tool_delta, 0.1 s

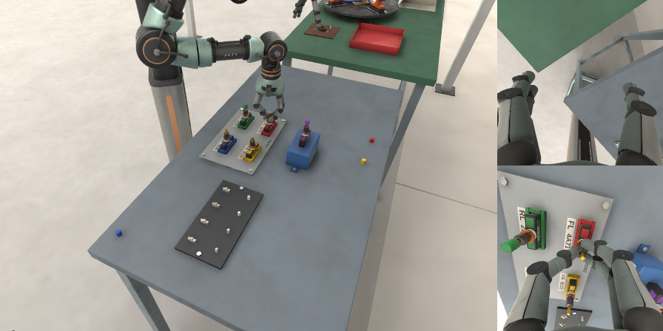R 65 624 870, 0 100 0, 98 0 -19, 1, tips 0 -10 145, 12 10 146, -12 8 146. L 253 518 1434, 0 100 0, 51 0 -86, 126, tips 0 75 145, 12 -74 147, -12 -74 147. Base. Camera 1512, 0 70 71, 100 0 0

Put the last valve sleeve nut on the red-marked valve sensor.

R501500501499500556499t500510496i500491496m500493497 L500500500 B500500500
